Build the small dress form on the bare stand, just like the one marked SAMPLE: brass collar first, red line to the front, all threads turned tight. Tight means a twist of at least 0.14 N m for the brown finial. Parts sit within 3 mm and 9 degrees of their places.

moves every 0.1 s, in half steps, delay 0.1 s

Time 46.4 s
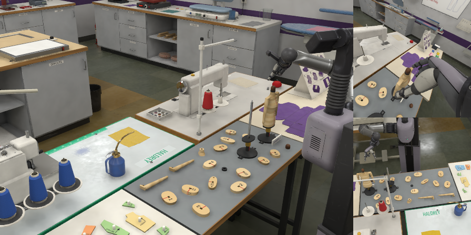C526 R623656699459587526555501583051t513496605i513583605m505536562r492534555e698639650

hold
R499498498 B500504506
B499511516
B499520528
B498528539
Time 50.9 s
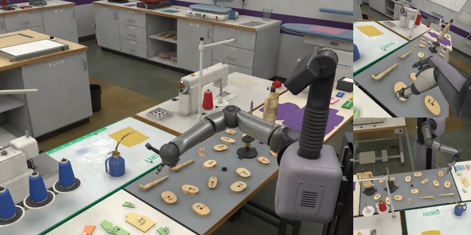C526 R490717578463587531564500576051t513496605i513583605m505536562r492534555e554657577

R517612511504552505500
R517610511506550504500
R516602509506546504500
R515592505505538502500
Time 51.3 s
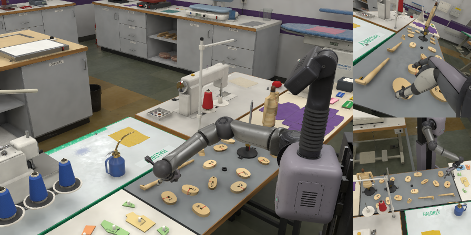C526 R492733580470586541581500558051t513496605i513583605m505536562r492534555e549664572

R511574502503528503500
R507554502503518501500
R504534500
R502520499
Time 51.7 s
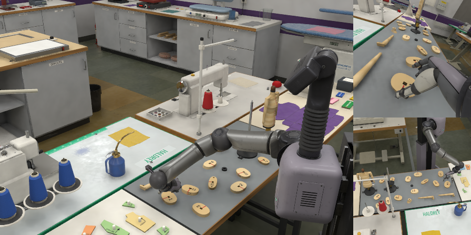C526 R494745581476585547589500545051t513496605i513583605m505536562r492534555e545674565

hold
R501504497
hold
hold
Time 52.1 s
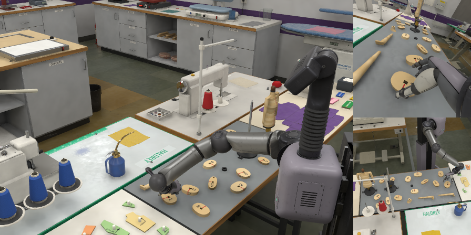C526 R494747581477585548590500545051t513496605i513583605m505536562r492534555e545675565

hold
R501514497t500503500i500497500
R501530497t500505501i500495501m500500499
R501542497500498500500t500502500i500498500m499500500
R501540497t500505501i500496501m500500499r500500499
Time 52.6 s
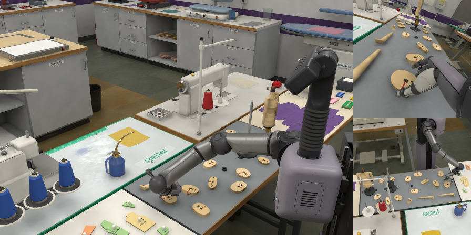C526 R494749581477585548590500545046t513499605i513579606m505536562r492534555e545676564

R501530497t500500499i500500499m500500501r500501500
Rt500502499i500498499r500500501
Rt500501499r500500501
Rt500504500i500496500
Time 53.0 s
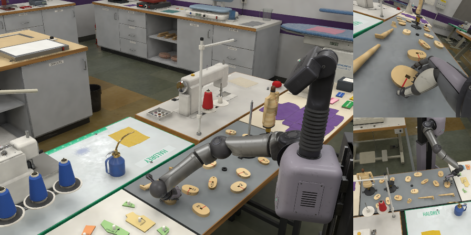C526 R494754581476585547589500545042t513502604i513577605m505536563r492534556e544680561

Rt500505500i500494500
Rt500505500
Rt500504500i500495500
Rt500505500i500494500m500500499r500500499
R501498497t501513500i501486500m500500497r500500497
Rt501522498i502478497
